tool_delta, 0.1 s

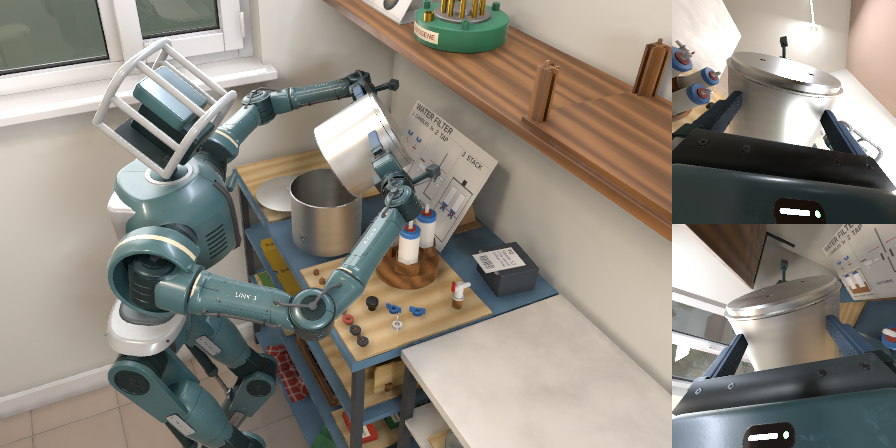R 118 727 1273, -10 0 99, 54 84 6, 110. L 98 727 1464, 12 -1 -99, -54 -84 -6, 110. Base. Camera 1108, 0 59 81, 100 0 0

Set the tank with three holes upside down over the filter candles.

R511503498498501471500 L515491530500497529499
